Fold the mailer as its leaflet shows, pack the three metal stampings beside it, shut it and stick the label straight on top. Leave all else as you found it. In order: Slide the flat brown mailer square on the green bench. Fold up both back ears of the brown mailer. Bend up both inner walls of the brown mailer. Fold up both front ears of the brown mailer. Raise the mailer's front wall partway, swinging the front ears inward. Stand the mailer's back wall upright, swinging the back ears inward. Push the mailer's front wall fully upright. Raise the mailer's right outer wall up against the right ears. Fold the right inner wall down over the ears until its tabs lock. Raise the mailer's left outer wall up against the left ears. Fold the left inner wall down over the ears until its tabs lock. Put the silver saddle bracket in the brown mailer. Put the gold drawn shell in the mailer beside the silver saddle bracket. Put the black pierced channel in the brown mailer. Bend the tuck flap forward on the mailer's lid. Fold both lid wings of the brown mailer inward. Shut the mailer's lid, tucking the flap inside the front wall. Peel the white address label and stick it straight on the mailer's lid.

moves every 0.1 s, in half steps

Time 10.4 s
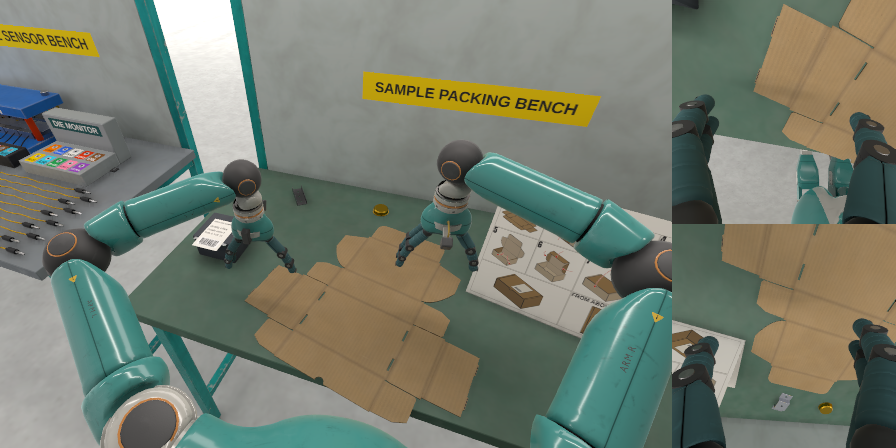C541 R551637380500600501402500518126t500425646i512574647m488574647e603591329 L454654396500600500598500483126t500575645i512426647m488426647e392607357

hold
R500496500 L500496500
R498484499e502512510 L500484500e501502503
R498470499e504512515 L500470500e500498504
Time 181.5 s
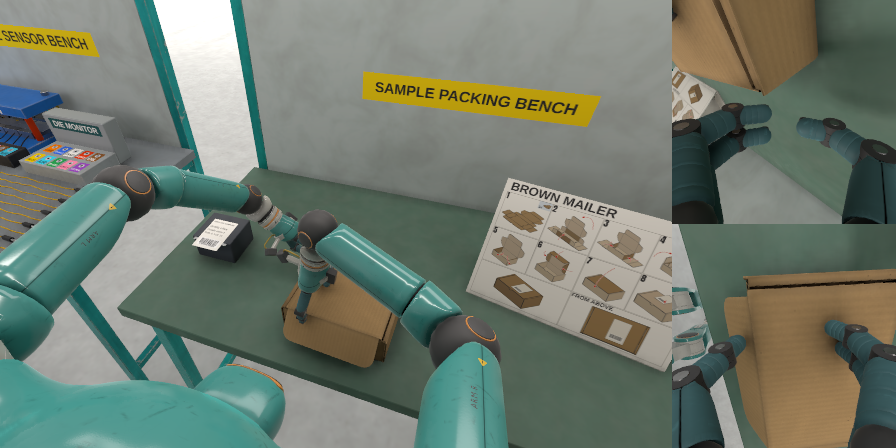C541 R486664377490599511538493592082t500454646i512547647m488559646e543616318 L485671419568573491442560555021t500520629i512481630m488481631e411586373

R500508496499500502500m500490501 L478476494522522520500e488448501
R500486496i500506500m500489501 L477478493522524520500e492450498
R499460497497500501500m500487501 L478476491520524519500e493454496
R498436499502500501500i500501500m500490501 L478468491520524519500e495452493
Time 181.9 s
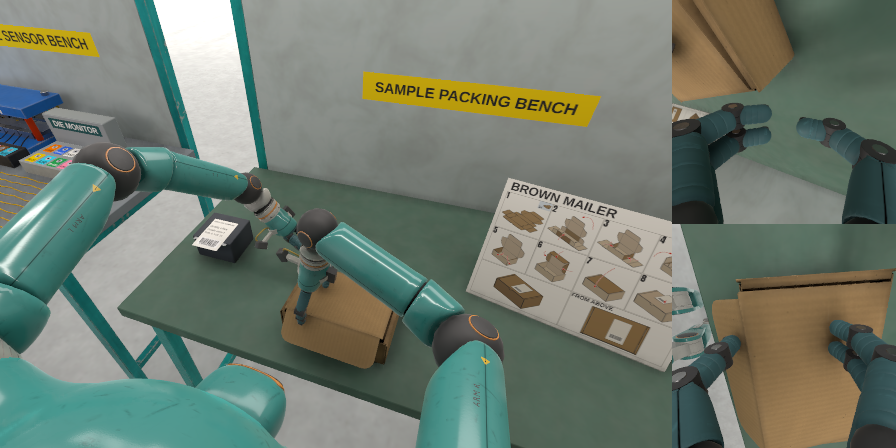C541 R486662377490599512538493592087t500448646i512552647m488552646e544614318 L480667418557582493445545571021t500520629i512481630m488481631e409576373

R499448497503500499500t500499500m500499500 L478478487519526520500e499460493
R501476498m500504500 L478480489517526520500e498464495
L479478492516526521500e498466495
L478478489514528520500e499468493
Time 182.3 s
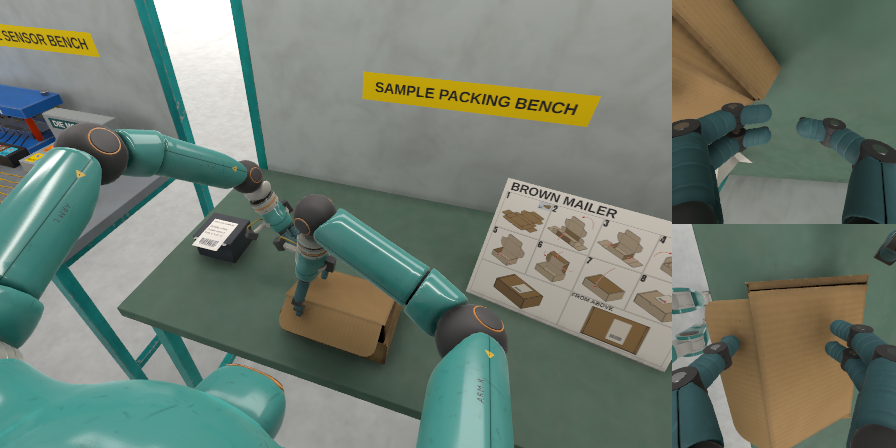C541 R486654377491599514538491592087t500447646i512552647m488549647e545611319 L475662416544590496455526585021t500520629i512481630m488481631e408568372

L478474489514528520500e500470491
Rm500501500 L478478489512528521500e498474490
L484486492509522518500e502484496
L491496496e501492498
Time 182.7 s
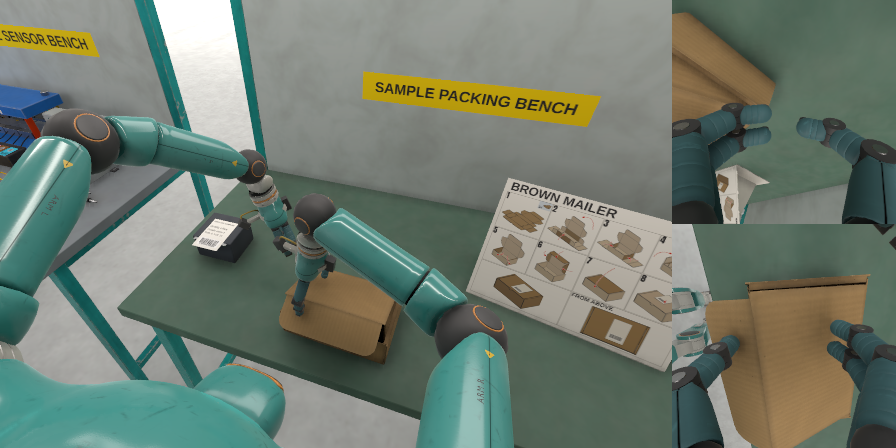C541 R486654376491599513538491592088t500447646i512552647m488551647e544611319 L470657413528596498472511595021t500520629i512481630m488481631e408562370

hold
hold
hold
hold
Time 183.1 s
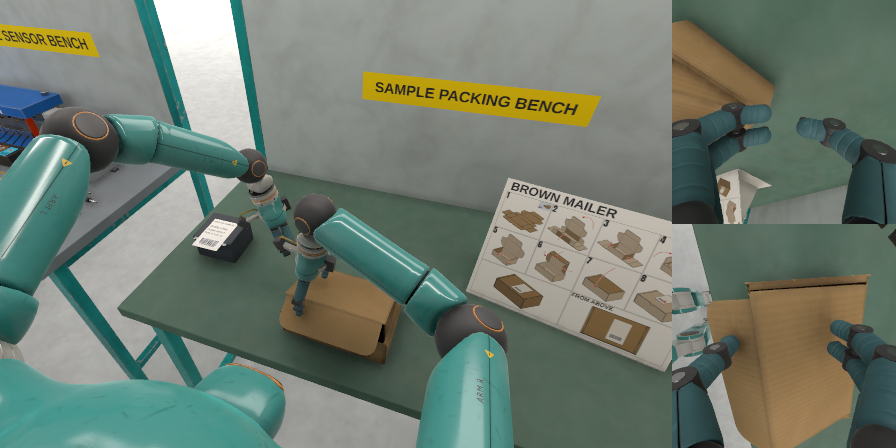C541 R486653377491599514538491592088t500447646i512552647m488552647e544611319 L469657413527596498473510596021t500520629i512481630m488481631e408562370

hold
L503502499
Rt500501500 L504502497
hold
hold
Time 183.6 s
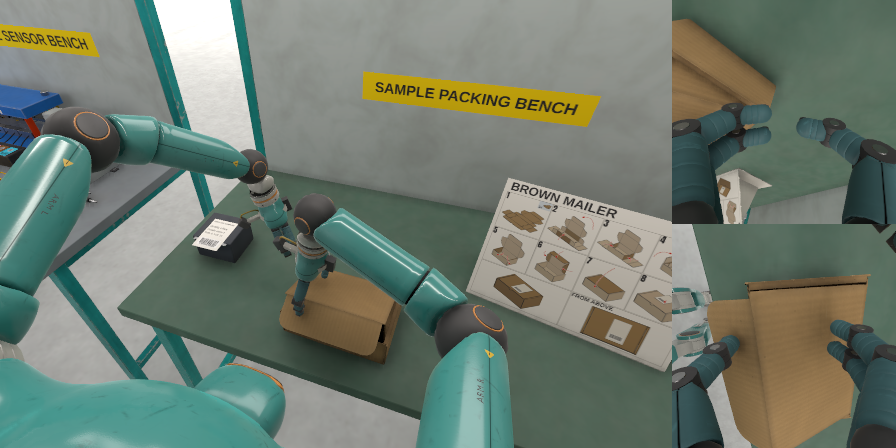C541 R486653377491599513538491592088t500447646i512552647m488552647e544611319 L470657413527596498472510596021t500520629i512481630m488481631e408562370

hold
R501492498496500503500t500509499i500492500m500492499 L504508506495488491500
R500484496493498505500t500505499i500498500m500498500 L506514510489476481500
R500480496493498505500t500512500i500491500m500491500 L505518513486470478500
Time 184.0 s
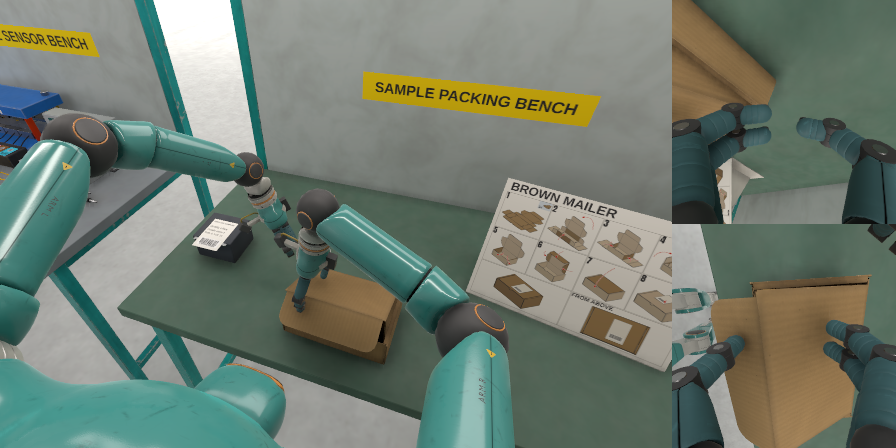C541 R486651376488599510538495593078t500452645i512548647m488548646e545610319 L471659414535593497463517591021t500520629i512481630m488481631e406564371

R500480496493498505500t500521498i500484499m500484499 L507516512486470480500
R502480496493498505500t500528496i500477498m500477498 L510518512484470479500
R502480496491498505500t500525495i500479497m500479497 L510518512484472479500
R500482496490498506500t500513495i500487497m500487496 L507518512481472480500
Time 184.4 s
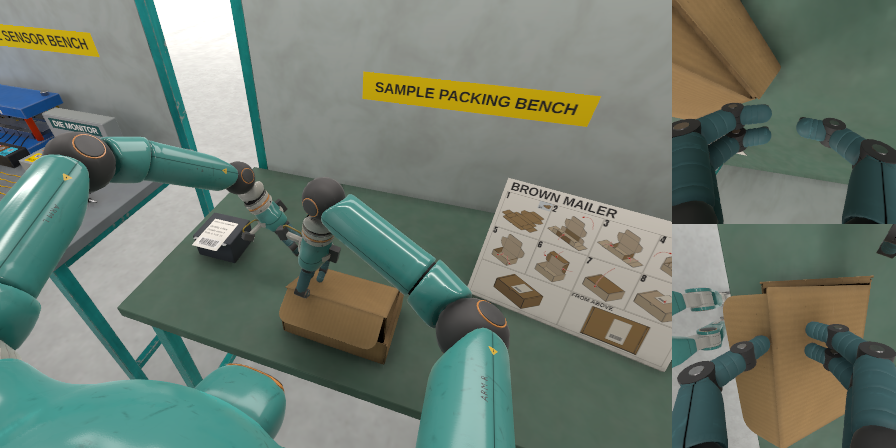C541 R486648375485599505537501593033t500478642i512528645m488528645e545609320 L473662416548587495450532580021t500520629i512481630m488481631e401572373

R498482495493500505500t500483502i500511500m500512500 L507516512481472480500
R502490496496500503500t500486501i500509500m500509500 L508518511479474479500
R501496498t500479501i500516499m500516500 L510518512479476479500
Ri500509498 L510518512478476480500
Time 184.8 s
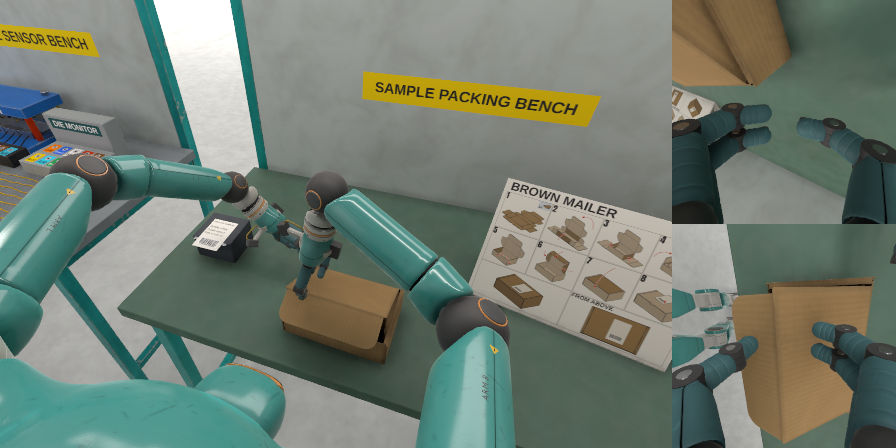C541 R486645374482598502536505593051t500466642i512534644m488534644e545608320 L475665419562578493442551563021t500520629i512481630m488481631e398582373

Rm500507499 L511518510478476480500
L522526506479480483500
L537534498484486488500
L562544488491492491500
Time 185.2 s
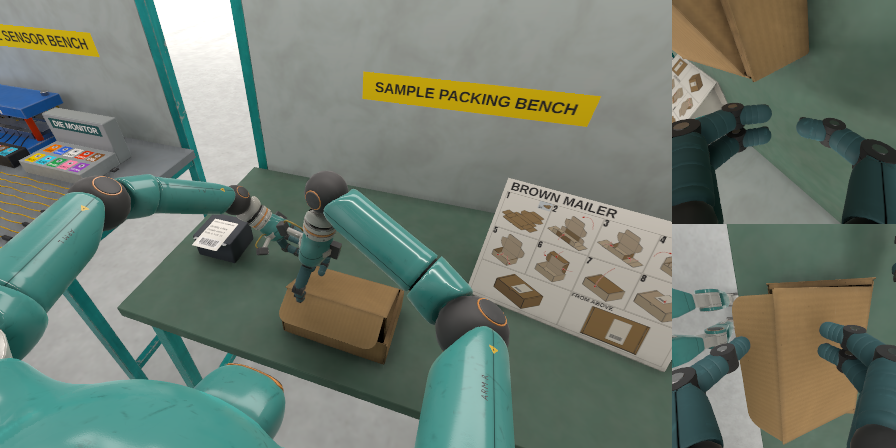C541 R486645374482598502536505593065t500458642i512541643m488541643e544608320 L482671420572569492441567545021t500520629i512481630m488481631e399592373

L571548482
L550534485
L518512495
hold
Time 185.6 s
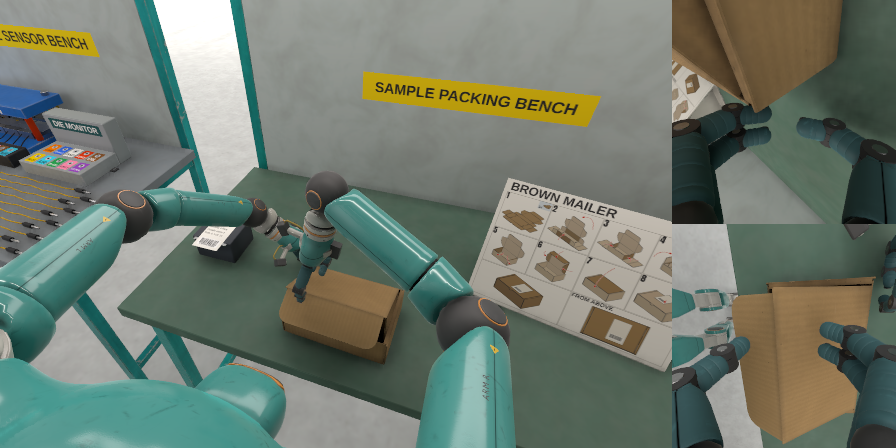C541 R486645374482598502536505593066t500458642i512541643m488541643e545608320 L491677417573568492441568544021t500520629i512481630m488481631e407599372

hold
hold
hold
R496512489508500497500 L501502489
R492526480519500494500 L504504478
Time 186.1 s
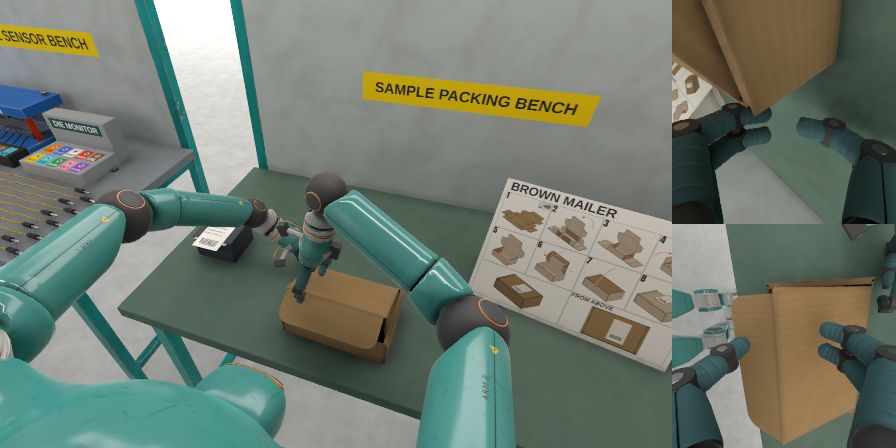C541 R486646374483598504536502593066t500458642i512541643m488541643e545609319 L491677417573568492441568544021t500520629i512481630m488481631e407599373

R490532475522500491500 L507504472
R491528478524502492500 L506504474
R495526488524500492500 L503504484
R499526497525500490500e514510489
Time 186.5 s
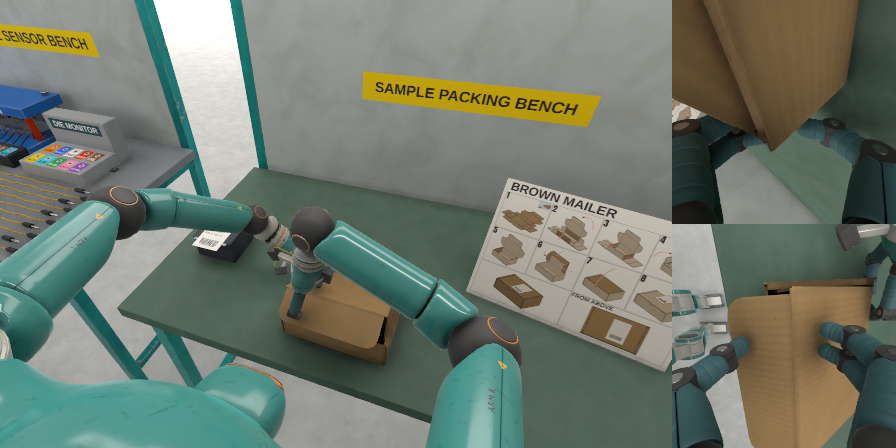C541 R484652370489597522536484592066t500458642i512541643m488541643e549614316 L492678412573568493441568544021t500520629i512481630m488481631e404597373

R501524503528500489500
R504520506528500489500
R505514513519500494500
R509506522
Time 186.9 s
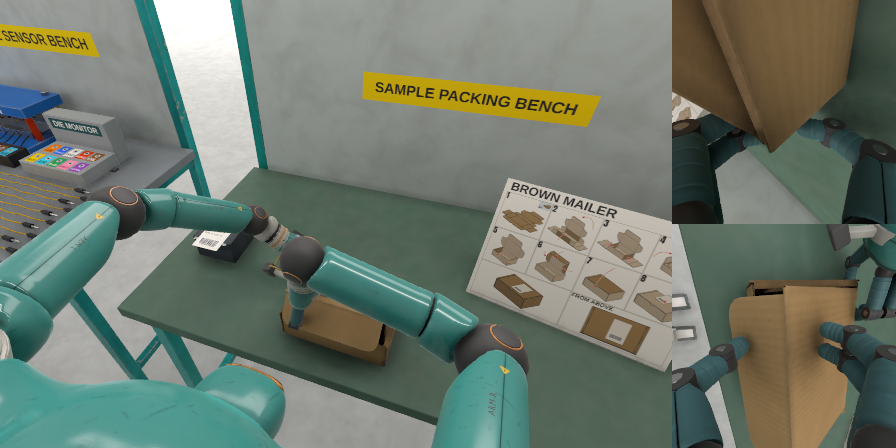C541 R485656371496592538534465587067t500457642i512541643m488541643e551616314 L492678412573568492441568544021t500520629i512481630m488481631e404597373

R510498529492500503500
R512490530481500506500
R510486529476500508500 Li500501500
R509488527475500510500t500504500
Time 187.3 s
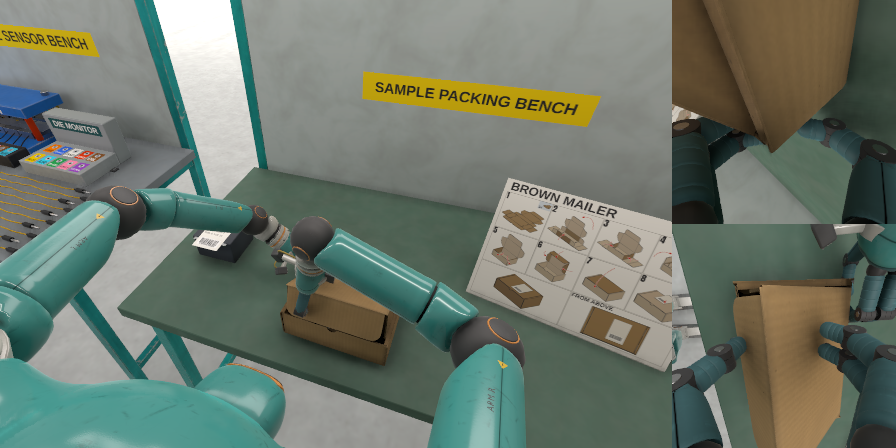C541 R487655377493596528535476590069t500455642i512541643m488541643e549613316 L492678412573568493441568544021t500520629i512481630m488481631e405597373

R507490517483500507500
Rt500505500
hold
R499500502t500506500
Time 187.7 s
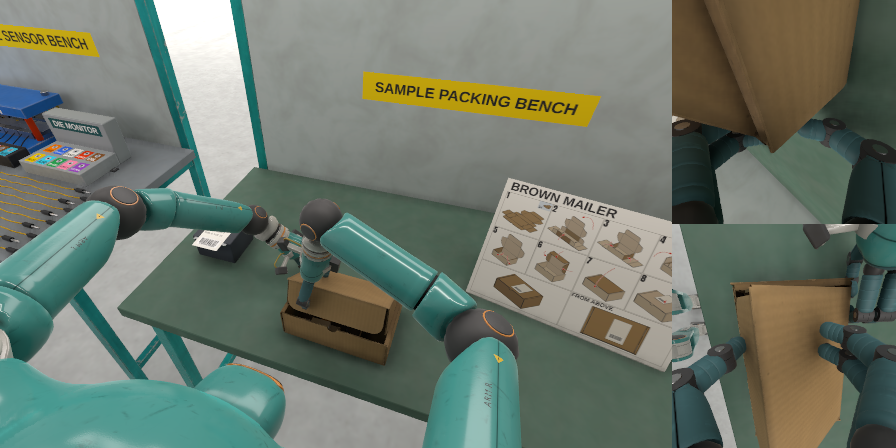C541 R488654379489597521536484592068t500456642i512541643m488541643e548612317 L492678412573568493441568544021t500520629i512482630m488481631e405597373

R501502503t500506499
R502510505t500506499 Li500500501
R503518508503500499500t500506499
R501526503505500498500
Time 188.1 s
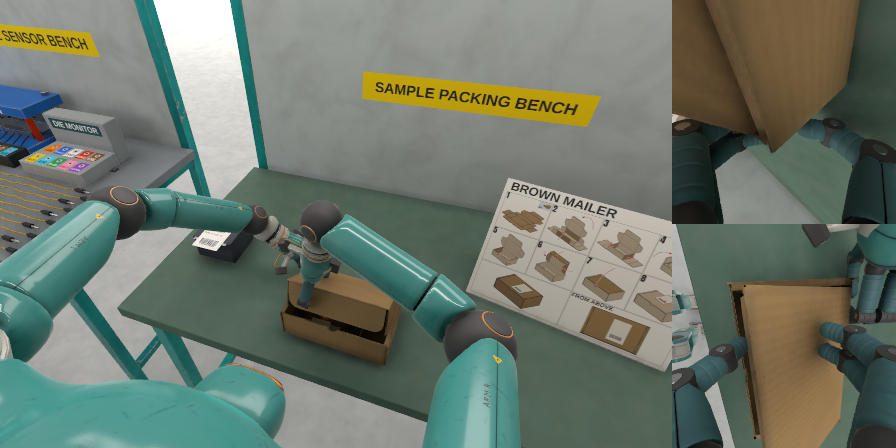C541 R488655379490597521536484592066t500458641i512541643m488541643e547612317 L492678412573568493441568544021t500520629i512482631m488481631e405597373

R498528495509500495500
R496528489512500495500 Li500499500
R495526488511500496500
R495520491t500504500m500498500 Li500499499
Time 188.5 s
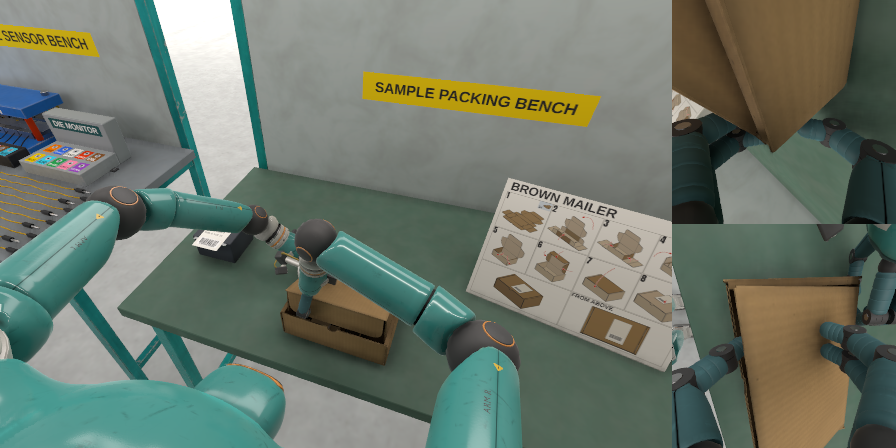C541 R487660378493595529535475590067t500458641i512541643m488544642e549616315 L492678412573568493441568544021t500520629i512482631m488481631e405597373

R497512496500500500500m500496500
Rm500494500
R500506500
Rt500501505i500504504m500498505
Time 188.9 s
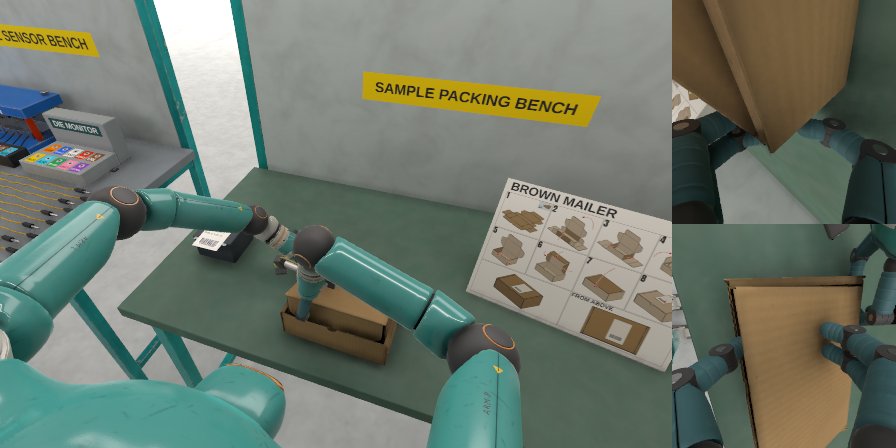C541 R487661378494595530535474590068t500457642i512541643m488545642e549616315 L492678412573568492441568544021t500520629i512481630m488481631e405597373

R499504497495500502500t500493505i500511504m500505506
R496502494493500501500t500491505m500507506
R497502492491500500500t500491503m500507504
R497500492491500500500t500494501m500504501
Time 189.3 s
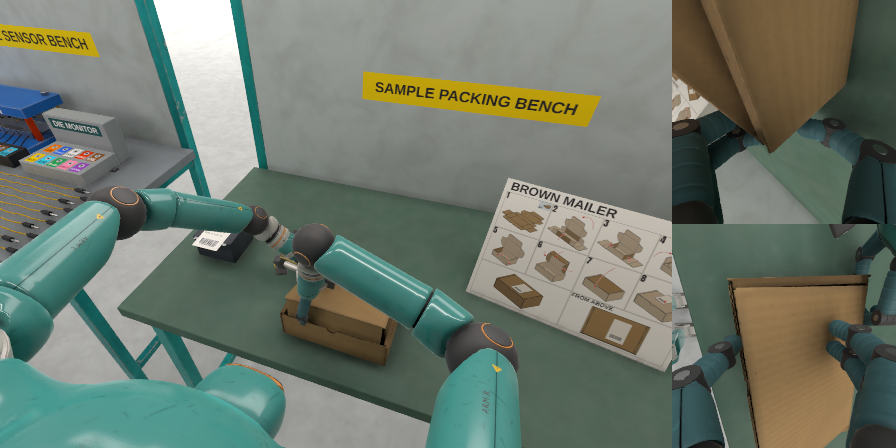C541 R487661377493596527535477591084t500449647i512551647m488551648e548616315 L492678412573568492441568544021t500520629i512481630m488481631e405597373

R495500491491502500500
R495502491491502500500t500500499 Li500501500
R496506489487500505500t500501498
R496512489483500507500m500496499
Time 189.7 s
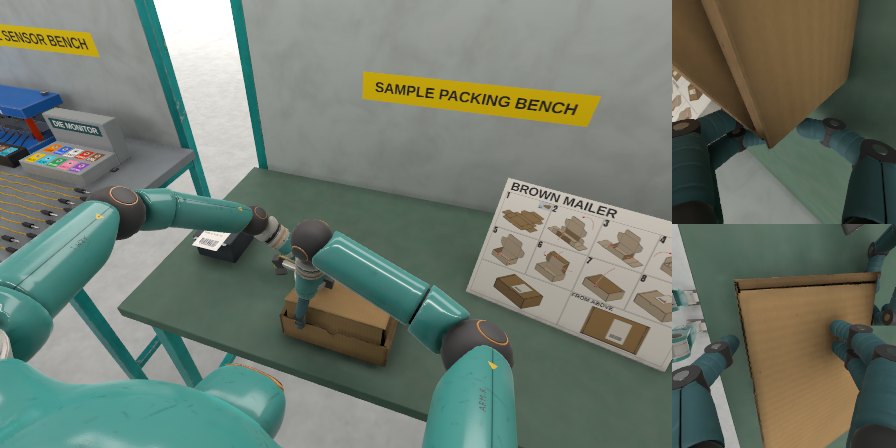C541 R486661374493598520536484592091t500446647i512552647m488557648e547616316 L492678412573568492441568544021t500520629i512481630m488481631e404597373

R497518492481500506500m500495499 L499498502
R498522495481500506500m500494500 L496496504
R500522496m500494500e495502502 L491492509
R499520497m500494500 L484488514
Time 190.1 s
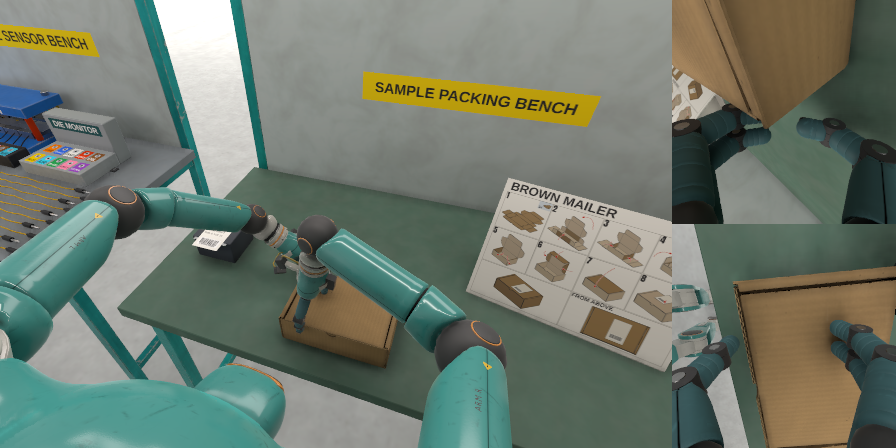C541 R485664373489599510537495593090t500447645i512552647m488555646e545616317 L491677412573568493441568544021t500520629i512482630m488481631e404597373

Rm500493500 L479482516502502501500
R500512496500500500500 L475480519503504504500
R500492496m500492501 L473476514507508508500
R499466497500500500500m500491502 L474474507514512512500
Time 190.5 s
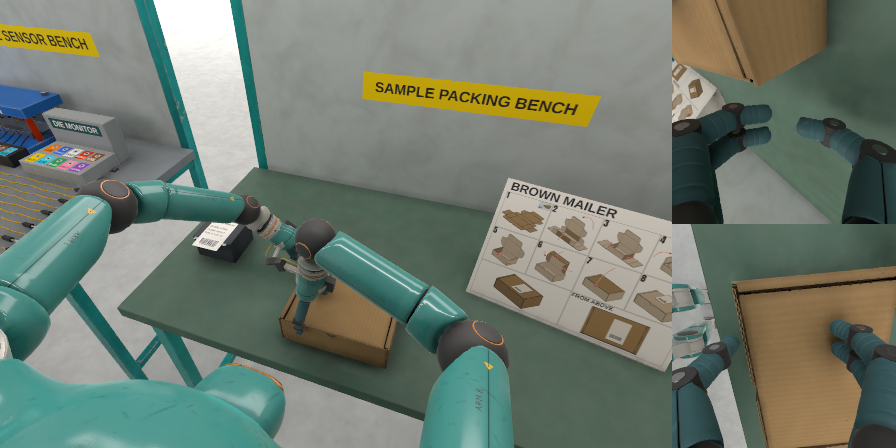C541 R485664373490599512537493593088t500447645i512552647m488553646e546616316 L485673416571570492441565548021t500520629i512482630m488481631e402593373

R500442500502500501500m500495501 L478474496520516514500
R500440500503500499500m500501500 L478474491521520517500
R500462500m500504500 L477476489522524520500
L477478489521524521500
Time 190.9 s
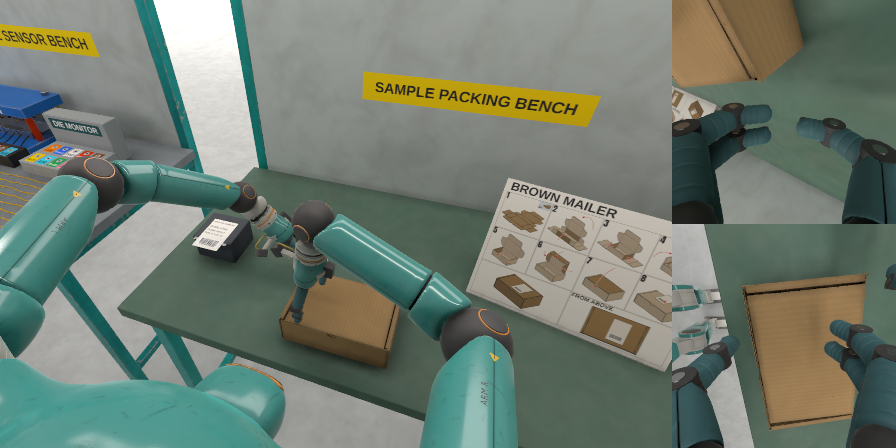C541 R485654373490599513536491593087t500447645i512552647m488549647e546611318 L480668414561579494442550565021t500520629i512482630m488481631e400582373

L479480488519524520500
L478478489519526520500
L478476489518526522500
L478476489516526521500
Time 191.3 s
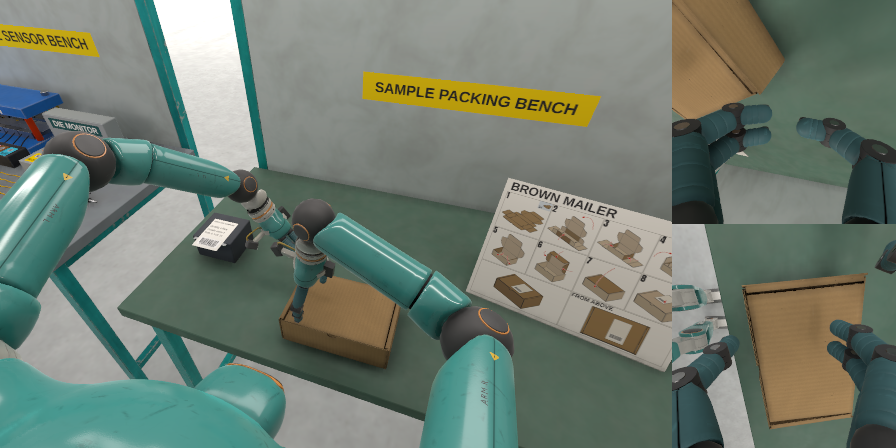C541 R485654373490599513537491593088t500447645i512552647m488552647e546611318 L475663412547588496450531581021t500520629i512482630m488481631e402570372

L478478489514528520500e521452490
L477478489514528522500e519456489
L478476489514528522500e512464490
L480480490511526519500e504474493
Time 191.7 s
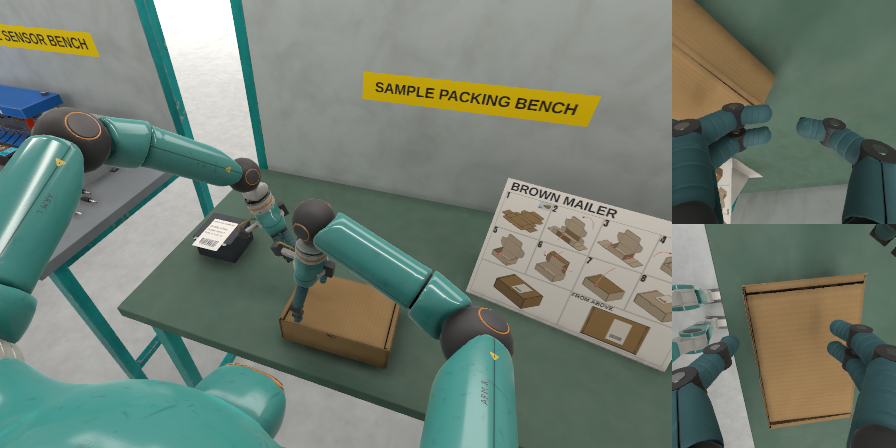C541 R485653373490599513536491593088t500447645i512552647m488552647e546611318 L470658410532595498464514592021t500520629i512482630m488481631e405561370

L487490494505516512500e502488496
R500500500 L495496497502506505500
hold
hold
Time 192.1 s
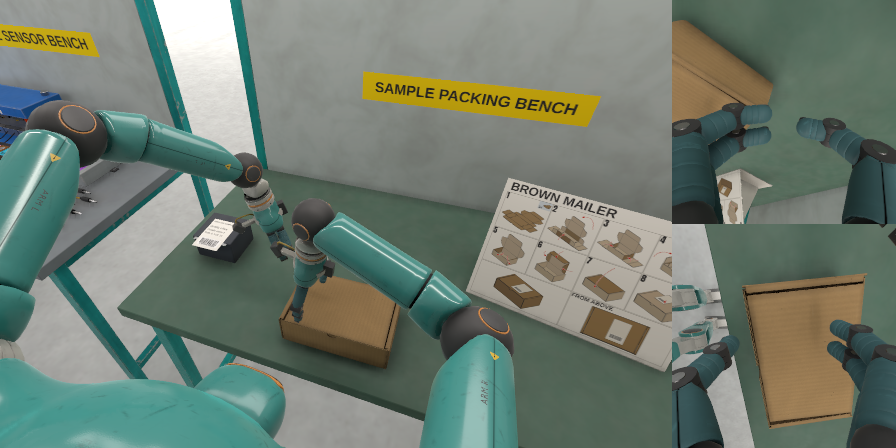C541 R485653373490599513536491593088t500447645i512552647m488552647e546611318 L468656409527596499471510595021t500520629i512482630m488481631e405559369

hold
hold
R521498499496514503500t500506500i500496500m500496500 L496502500496488489500t500501500i500498500m500499500
R541498498496530504500 L489502499494474481500
